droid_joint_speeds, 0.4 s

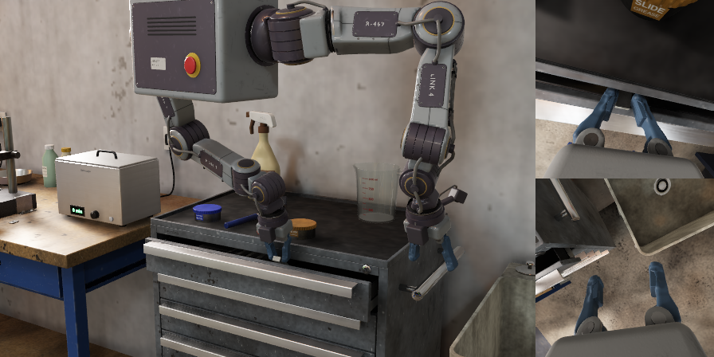R joints 103 58 -37 108 -45 16 109, 161 -467 188, 34 0 -94, 1 -100 0, 64. L joints 16 -1 88 77 1 82 105, 170 -59 95, 27 7 -96, 23 -97 0, 18. Torso joints 780. Base. Camera -891 -1062 603, 70 68 -22, 70 -71 0

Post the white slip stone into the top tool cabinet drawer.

[0.00, 0.00, 0.00, 0.00, 0.00, 0.00, 0.00, 0.11, 0.04, -0.07, -0.13, -0.25, -0.08, -0.16, 0.06, 0.53, 0.000, 0.000, 0.000, 0.000]
